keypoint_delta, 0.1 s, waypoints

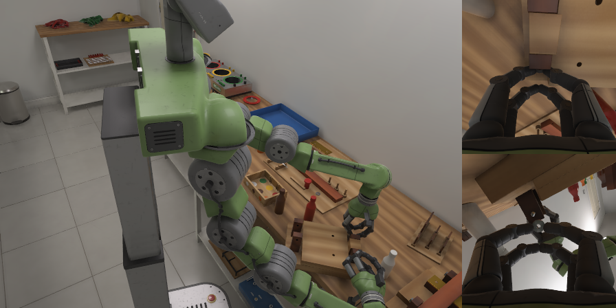R 451 865 646, 16 10 98, -89 -42 19, 13, tips 18 -15 132, 18 14 132, -18 6 131, -18 -6 130. L 474 891 775, -1 100 0, -98 -1 20, 7, tips 19 12 146, 18 -11 145, -18 -5 145, -18 5 145. Base. Camera 961, 2 59 80, 100 -4 0

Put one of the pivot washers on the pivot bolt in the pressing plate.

R499507505494498501518509497t500505497i501492496m500494497r500506497 L499500500508500499494500502t500477488i500530483m500529481r500471481 B500500500
